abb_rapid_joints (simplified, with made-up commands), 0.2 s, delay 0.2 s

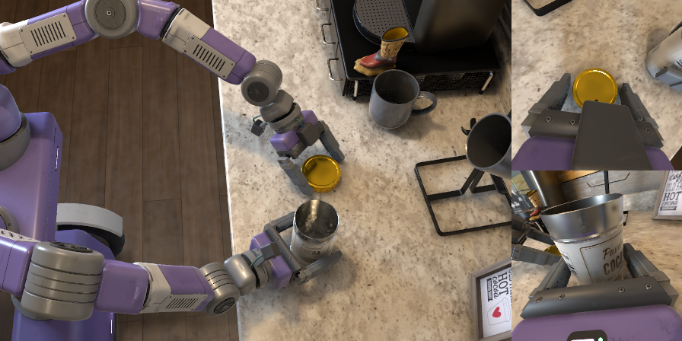R joints 24 51 10 96 126 44 4, 675 -184 43, 89 44 -14, 44 -90 0, 94. L joints 1 65 21 60 -18 25 -34, 707 -32 18, 50 -50 -70, -71 -71 0, 94. Torso joints 195. Camera 511 -663 1099, 5 51 -86, 100 -9 0
T_ROB_R: MoveAbsJ [23.7,50.6,10.1,95.8,126.1,44.4,3.8], v10, fine, tool0;
T_ROB_R: g_MoveTo 93.5;
T_ROB_L: MoveAbsJ [0.9,65.1,21.5,60.0,-17.9,25.3,-33.7], v10, fine, tool0;
T_ROB_L: g_MoveTo 93.5;
Set_torso [195.5];

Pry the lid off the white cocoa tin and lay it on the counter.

T_ROB_R: MoveAbsJ [24.6,49.2,9.9,98.4,126.0,45.6,3.2], v60, fine, tool0;
T_ROB_L: MoveAbsJ [1.0,63.3,21.4,61.3,-17.8,25.6,-33.2], v40, fine, tool0;
